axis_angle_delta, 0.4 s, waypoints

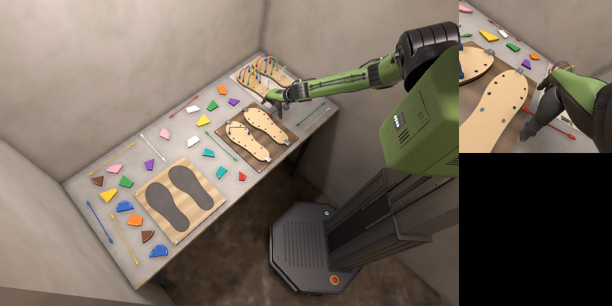R 333 -466 53, 4 1 -100, 72 -69 2, 69, tips 15 -12 123, 15 102 125, 6 43 74, -10 41 65. Base. Camera 489 374 1105, 2 -49 -87, -100 -6 1

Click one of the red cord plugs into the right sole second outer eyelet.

position: 2.8 -1.3 3.9; rotation: 0.29 -0.95 0.15 10.4; gripper: 4.5; thumb: 0.0 1.8 0.1; index: 0.0 -1.8 0.0; middle: 0.0 0.0 0.0; ring: 0.0 0.0 0.0
base: 0.0 0.0 0.0
